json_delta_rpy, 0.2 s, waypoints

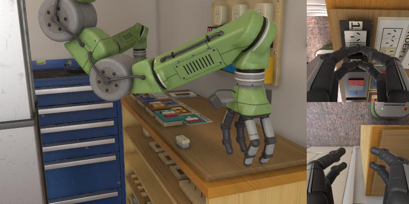R 366 -396 97, 0 0 -100, -3 100 0, 50, tips 18 -33 146, 18 33 147, -18 34 146, -18 -34 147. L 375 486 59, 2 3 -100, 100 -1 2, 2, tips 18 12 143, 18 -6 142, -18 -6 143, -18 7 143. Base. Camera -20 -991 391, 28 93 -25, 95 -30 -2

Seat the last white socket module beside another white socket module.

{"right": {"position": {"x": 0.9, "y": 0.9, "z": 0.5}, "rotation": {"roll": 0.0, "pitch": 0.0, "yaw": 0.4}, "thumb": {"thumb_x": -0.1, "thumb_y": -0.3, "thumb_z": 0.6}, "index": {"index_x": 0.0, "index_y": -0.3, "index_z": 0.0}, "middle": {"middle_x": 0.0, "middle_y": 0.3, "middle_z": 0.0}, "ring": {"ring_x": 0.0, "ring_y": 0.1, "ring_z": -0.1}}, "left": {"position": {"x": -1.2, "y": -1.5, "z": 7.3}, "rotation": {"roll": -2.0, "pitch": 1.4, "yaw": 0.4}, "grip": 0.10, "thumb": {"thumb_x": 0.1, "thumb_y": 6.8, "thumb_z": 2.5}, "index": {"index_x": 0.0, "index_y": -11.3, "index_z": 2.5}, "middle": {"middle_x": 0.0, "middle_y": -10.2, "middle_z": 2.5}, "ring": {"ring_x": 0.0, "ring_y": 9.9, "ring_z": 2.3}}, "base": {"forward": 0.0, "left": 0.4, "turn_left": 0.1}}
